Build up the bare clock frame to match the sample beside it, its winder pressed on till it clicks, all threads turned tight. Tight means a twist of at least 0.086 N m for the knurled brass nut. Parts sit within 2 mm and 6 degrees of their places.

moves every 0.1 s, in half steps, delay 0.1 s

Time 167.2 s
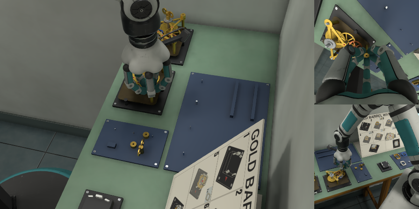C552 R487655386500600500473500404014t500484646i516495646m509511645r492512646l486495646e426512375

R498498500500396500500
R500498500500394500500
R500498498500394500500i499500499
R498498498500396502500
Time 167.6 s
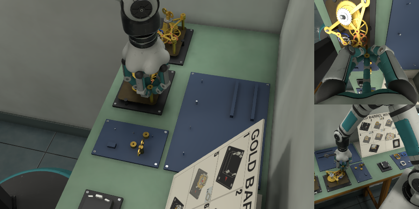C552 R487655386501600500549500413014t500484646i515495646m510511645r492512646l486495646e426512375

R498498500500396502500
R498498500500396500500
R498498498500396500500
R498498498500396500500m499498499
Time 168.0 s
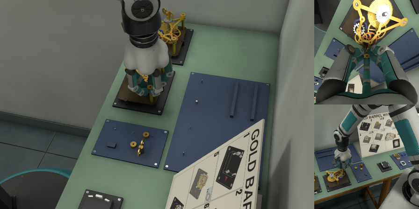C552 R487655386500600500596500473015t500484646i515495645m510512645r492512646l486495646e426512375

R498500498500394500500
R496500498500394500500
R496498498500396500500m499497499
R498498498500396500500
